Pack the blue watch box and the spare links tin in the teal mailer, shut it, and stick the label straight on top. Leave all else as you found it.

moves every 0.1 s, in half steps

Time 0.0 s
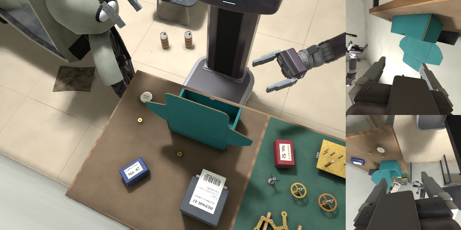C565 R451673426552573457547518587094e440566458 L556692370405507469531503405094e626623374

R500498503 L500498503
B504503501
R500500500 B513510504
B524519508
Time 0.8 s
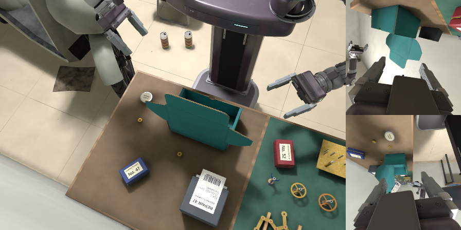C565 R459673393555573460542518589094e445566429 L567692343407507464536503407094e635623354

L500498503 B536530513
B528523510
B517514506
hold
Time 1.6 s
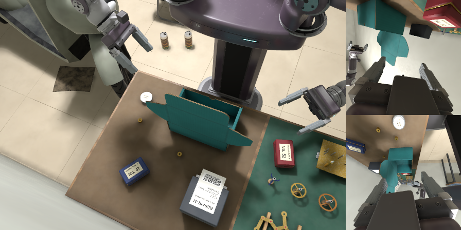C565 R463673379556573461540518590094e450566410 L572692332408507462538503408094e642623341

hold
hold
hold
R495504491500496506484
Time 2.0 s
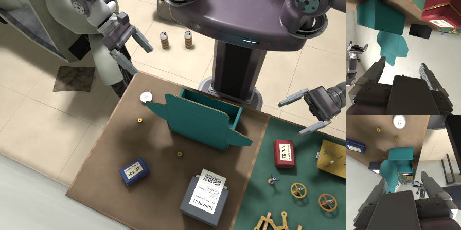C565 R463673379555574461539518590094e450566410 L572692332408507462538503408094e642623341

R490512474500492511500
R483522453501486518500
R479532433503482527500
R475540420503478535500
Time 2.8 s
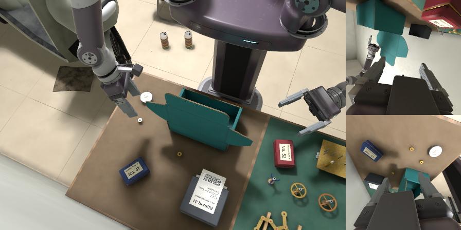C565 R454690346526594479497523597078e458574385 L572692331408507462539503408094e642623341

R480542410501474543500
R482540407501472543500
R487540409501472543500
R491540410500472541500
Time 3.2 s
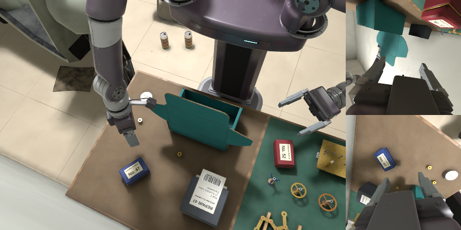C565 R450699326499599484470515594078e466583371 L573692331408507462539503408094e642623341

R495540412498472540500
R499542422500474538500
R500540432499478534500
R501536448498482527500
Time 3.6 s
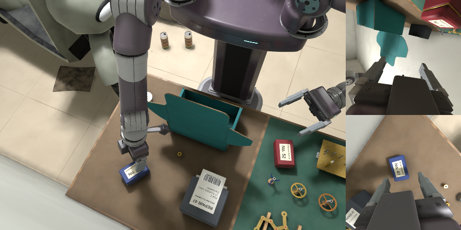C565 R450709309477596482450504587078e475597360 L573692331408507462539503408094e642623341

R499530466499488520500
R498522480500492511500
R496514490500496506500
R497506497498498504500
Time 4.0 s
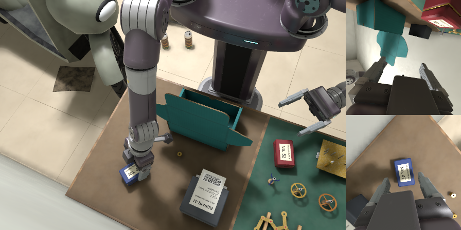C565 R450714304470594481446500584078e478605356 L573692331408507462538503408094e642623341

R499500501
hold
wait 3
R498498504
R497496506
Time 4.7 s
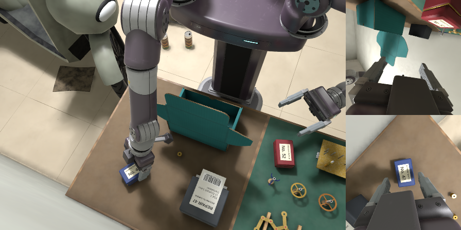C565 R450714304470593480445500584078e478605356 L573692331408507462538503408094e642623341

hold
hold
hold
R493506498
R486514497501502499500
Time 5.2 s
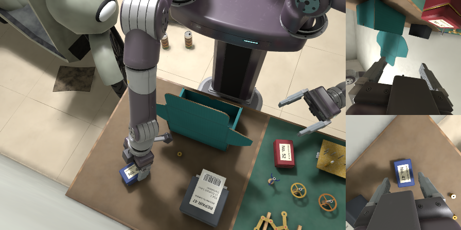C565 R449714304470593480445500584078e478605356 L573692331408507462538503408094e642623341

R485528498
R486540497
R490542498
R493536498
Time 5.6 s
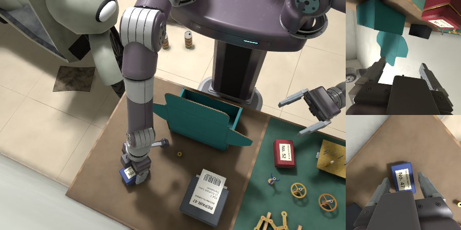C565 R447722303470594482446499584078e476613354 L572692331408507462538503408094e642623341

R497522500
R499508501
hold
hold
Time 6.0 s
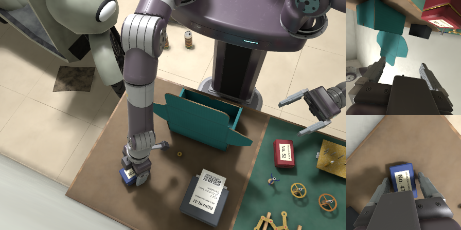C565 R446725303470594481446500584078e475617354 L573692331408507462538503408094e642623341

R500498503500500500469
hold
hold
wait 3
R500496503
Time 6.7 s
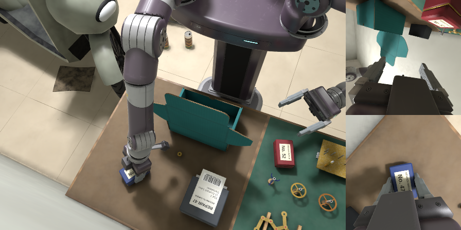C565 R446725303470594481446499584055e476617354 L573692331408507462538503408094e642623341

R501486504
R501472504
R504452504
R507438507
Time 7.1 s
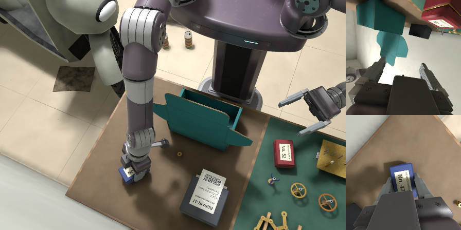C565 R447720303470594481446500584055e476611355 L572692331408507462538503408094e642623341

R507444507
R505460506
R501480504
R499492501
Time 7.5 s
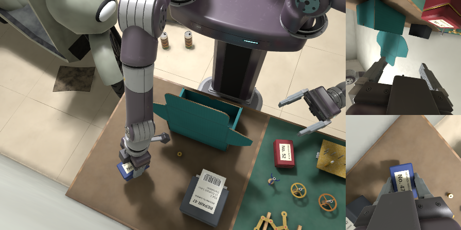C565 R448711304470594481446500584055e477603357 L573692331408507462538503408094e642623341

hold
hold
R498488504499498499500
R497476508497498497500
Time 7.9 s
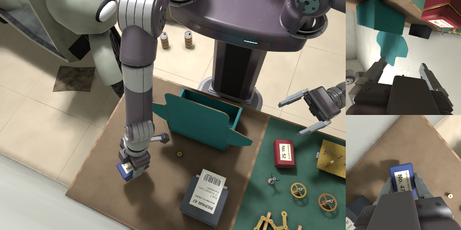C565 R448710304471594481446500584055e477603357 L573692331408507462538503408094e642623341

R491460517495494494500
R488442525493490490500
R487428539492484486500
R487422550492480486500
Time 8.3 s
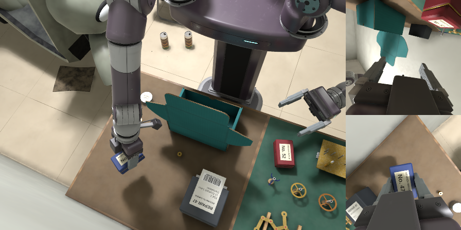C565 R446698309479594474439508579055e473590364 L573692331408507462538503408094e642623341

R491424560492480486500
R497428568492480488500
R507432575493480493500
R516436586494480497500
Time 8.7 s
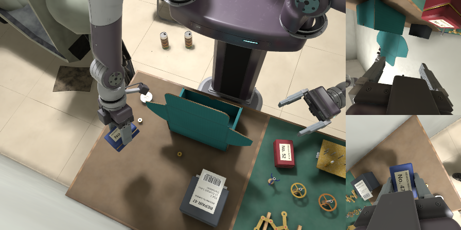C565 R446683324491594466429518568055e470573379 L572692331408507462538503408094e642623341

R527444592497480500500
R539454595500480503500
R550466593501482507500e540454570
R560476589504482510500e546460564
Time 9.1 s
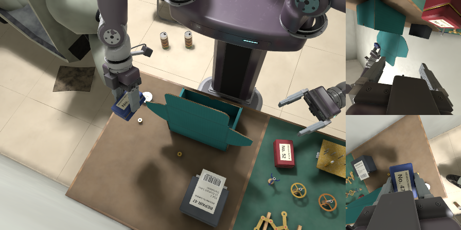C565 R454672343493593463419517557055e476560396 L572692332408507462538503408094e642623341

R572488584505484512500
R581498575504486510500
R587510561504486510500
R592526546505488509500
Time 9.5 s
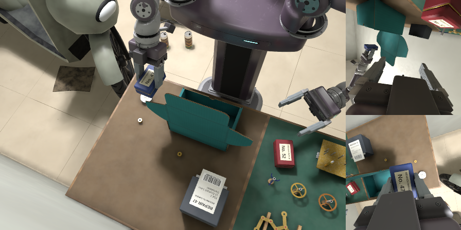C565 R471671359489593464412508548055e489557411 L573692332408507462538503408094e642623341

R590544523505490506500
R583556502504492504500
R573570484503494503500
R561580471501496501500e534566433 Le501500499
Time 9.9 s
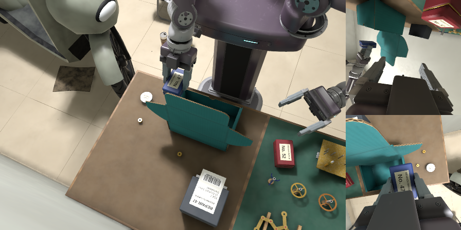C565 R489683360485593467410501543055e497567407 L573692332408507462538503408094e642623341

R548584464500496500500
R537588463500496500500
R524586470
R515584475
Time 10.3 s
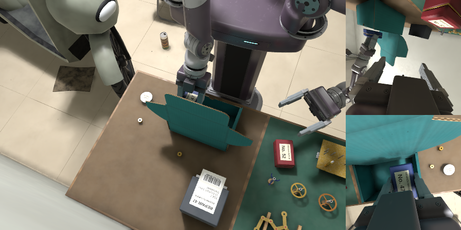C565 R498703351485593468409500541055e503584392 L573692331408507462539503408094e642623341

R509572483
R506560489
R503550494
R501542499
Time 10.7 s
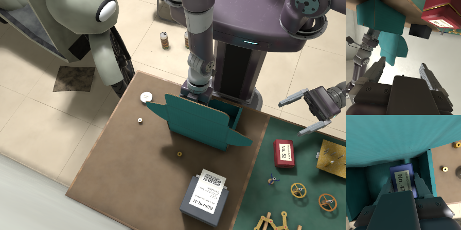C565 R499718348485593467409500541055e504598387 L573692331408507462538503408094e642623341

R501534501e505530485
R500528503
R500518503
R499510501500500500513
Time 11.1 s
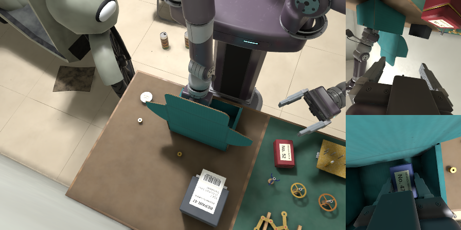C565 R499724348485593467409500541055e505604385 L573692331408507462538503408094e642623341

hold
hold
R500496503
R500492503
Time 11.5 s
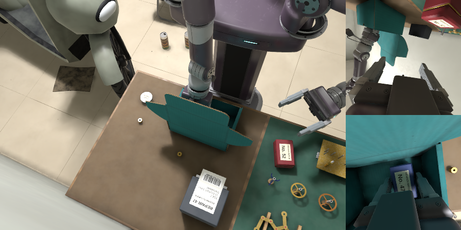C565 R499724348485593467409500541068e505604385 L573692331408507462538503408094e642623341

R499478501
R499462501
R500446503
R498436504500504500500
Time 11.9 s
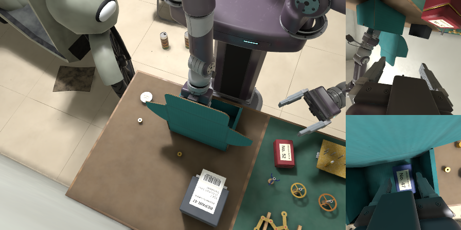C565 R499716348485593467409500541068e505597386 L573692331408507462538503408094e642623341

R490434512500510500500
R478434523500516500500
R458444537503520500500
R434460550503524500500
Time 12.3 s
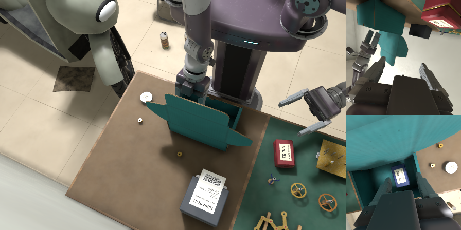C565 R495702352482593469414501551068e502583391 L573692331408507462538503408094e642623341

R418480559500524500500
R410498564500520500500e451494529
R407514561503518500500
R410526559503514500500e446520515 Le501500499
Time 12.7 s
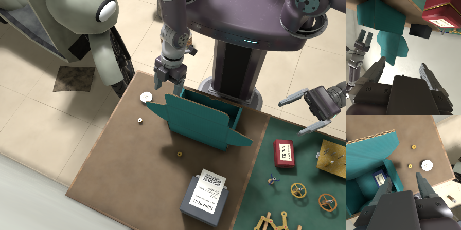C565 R476701365479594472423501563068e491580398 L573692332408507462538503408094e642623341

R417538552501512501500e445530502 Le503500497
R427544545501510501500e441536481
R443546536501508501500e443538474 Le501500499
R461544525e454540480 Le501504499
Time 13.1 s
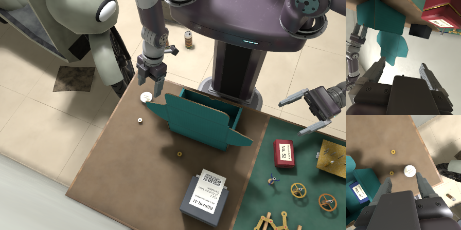C565 R460710374477594475427501569068e478588397 L573692332408507462538503408094e643623341

R474536516500504503500
R486524508
R494512505
R498502504500500500500
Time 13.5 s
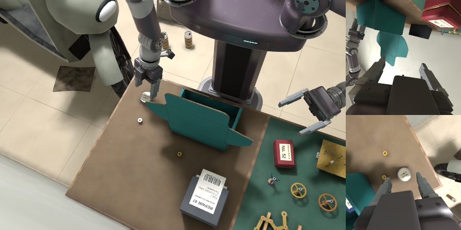C565 R457716376476594475428500570068e474593395 L573692331408507462538503408094e643623340

hold
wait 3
R499500501
R497500500
hold
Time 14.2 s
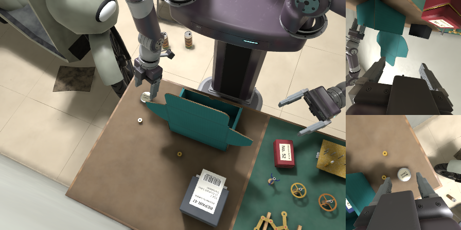C565 R457716376476594475428500570068e474593395 L573692331408507462538503408094e643623340

R500500500
hold
hold
R496512501
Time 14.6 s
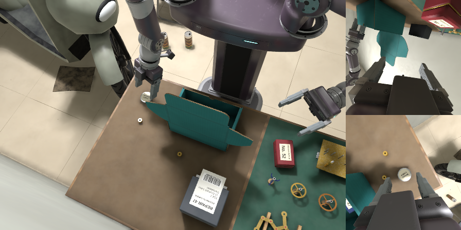C565 R457716376476594475428500570068e474593395 L573692331408507462538503408094e643623340

R493526498
R490540495
R489548494
R490538495
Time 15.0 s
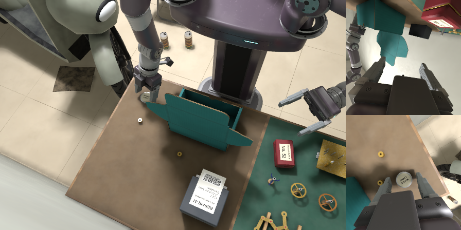C565 R455726374476594475428500570068e471602391 L573692331408507462538503408094e643623340

R496524498
R499510501
R500502503
hold
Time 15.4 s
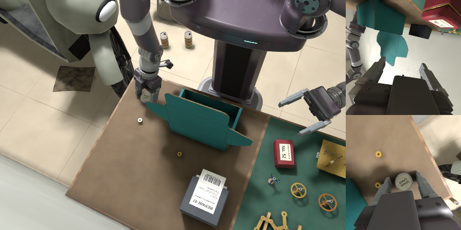C565 R454728374476594475428500570068e470605390 L573692331408507462538503408094e643623340

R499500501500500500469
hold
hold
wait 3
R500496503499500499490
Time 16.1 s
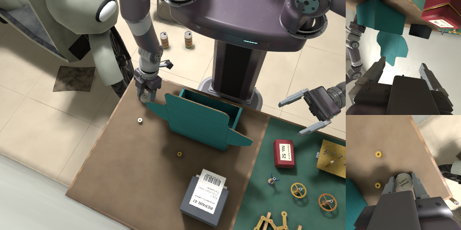C565 R454728374476594475428500570045e470605390 L573692331408507462538503408094e643623340

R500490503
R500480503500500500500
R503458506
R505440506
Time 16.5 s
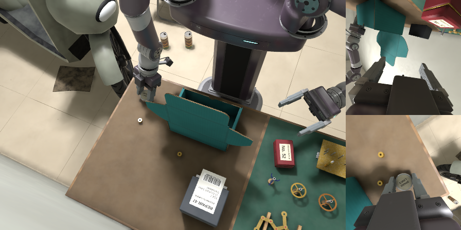C565 R455723375476594475428500570046e471600392 L572692331408507462538503408094e643623340

R505444506
R503458506
R500478503
R499494501500500500490
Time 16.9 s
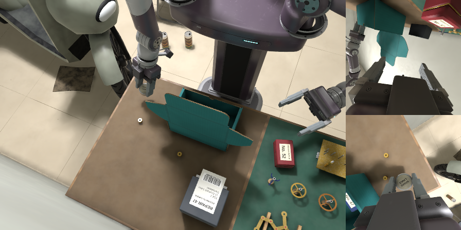C565 R456714376476594475428500570045e474591396 L573692332408507462538503408094e643624340

R499498501500500500490
R499498501500500500490
hold
hold
hold
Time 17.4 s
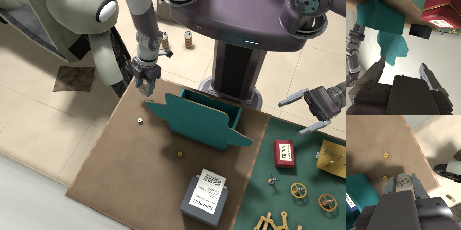C565 R456713375476594475428500570045e474591396 L573692331408507462538503408094e643623340

R504494499500496500500 L496498501493506495460
R510484496500490500500 L492496500483512491460
R522472488500476500500 L489494497472520485460
R536464480499464499500 L485494495461526479500
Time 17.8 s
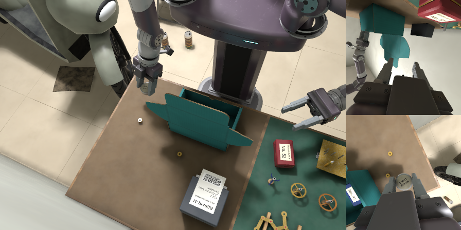C565 R459710374478594473422500563045e476588397 L571691331405510469530489405054e639620337

R551462472499454499500 L480494494453532475500
R559464467501448499500 L478492493451536477500
R569468463500446497500 L479490492448536480500
R578474461499444499500 L481490491447536481500
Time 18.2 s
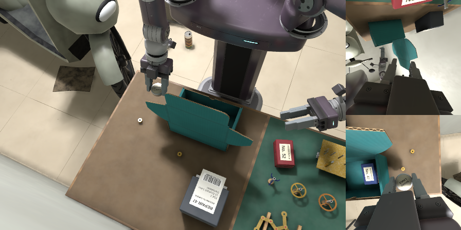C565 R472702367489594468405500530045e483581399 L567690329402519489500451413036e628611329

R587482458499442499500e530482467 L481490491447536484500e471476489
R592490458500444497500 L479490489447538487500
R595502456500444497500 L479490486447538489500
R594512457499444499500 L481490488447538492500
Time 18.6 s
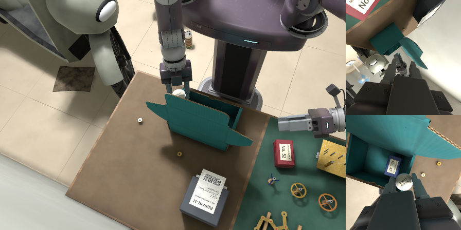C565 R491700357503594467401499488045e491579392 L562688326405530507471422444036e617603324

R588520462497444497500 L482490489445536494500
R581526466499444496500 L482490489445536496500
R569530472500444497500 L483492488446538498500
R559534473499444499500 L483492488446538498500
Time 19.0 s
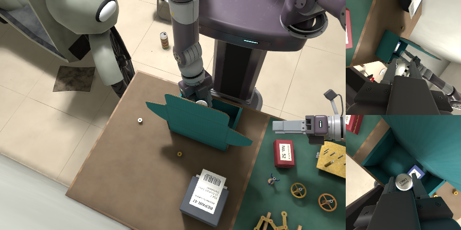C565 R509706349518594471415500448045e498584381 L559687323410540520458410491036e607597323

R552536477499444499500 L483492488446536501500
R546540479499444499500 L485492489446538504500
R539544480499450499500 L486492488445538505500
R532546484499456499500 L486492488446538506500
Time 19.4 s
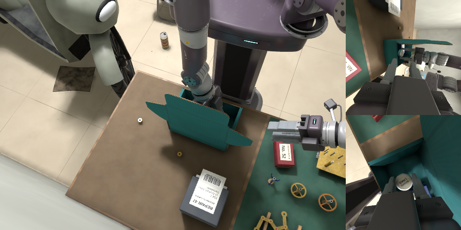C565 R519715343528594480443500418045e502593369 L555685319417549527464416541036e599592323

R522546491500466500500 L486492488446538506500
R513542496500478500500 L488492490446538506500
R507534499499490499500 L486494491447540508500
R501526501499496499500 L486494491449542509500
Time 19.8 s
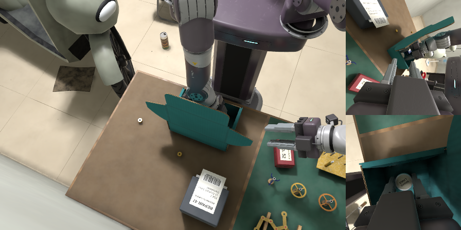C565 R523724341531594486459500409045e504603363 L552684316423556529487440579036e593587324

R499514501 L486494488449542509500
R499506501500500500515 L486494488449540509500
R499502501 L485498492452540509500
L483500494454542510500
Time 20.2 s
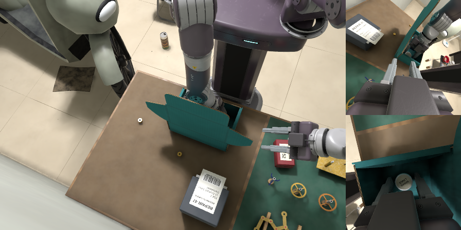C565 R523727341532594486460500408060e504605363 L549684314428563530518475595036e588585325

R500496503 L483502497461536508500
R500488503 L485504498470528506500
R498472504 L490502501481516504500
R498458504 L494500503491508502500
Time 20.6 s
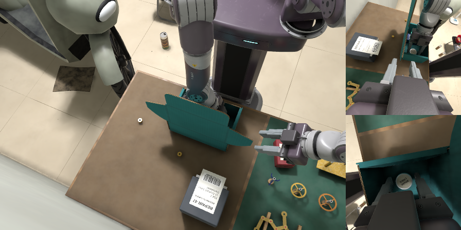C565 R523724341532594486459500409060e504602363 L546684312432567530540499592036e585584325

R494446505
R487438512499500499500
R472438523497500494500
R458440534498500491500
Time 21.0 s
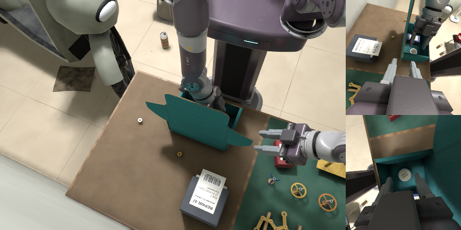C565 R520711344533593485459500409060e500590368 L546685312432567531541500591036e585584325

R446438542496500490500
R436436546495500488500
R430436548495500486500
R427434545495500486476
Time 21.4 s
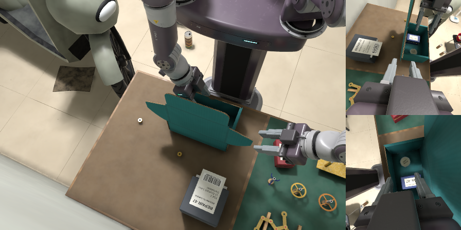C565 R506697353541589481459499409060e485578377 L546685312432567530541500591036e585584325

R425432537494500484500
R424434530494498484500
R420438519495498483500
R413444509494500481500
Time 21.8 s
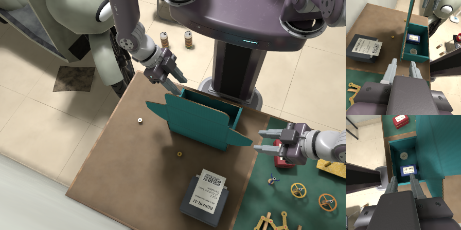C565 R489682359552582477459500409036e470569389 L546685313432567530541500591036e585584325

R408458495492500483500
R409476481494500484500
R415496473495500486500
R428512469495500488500
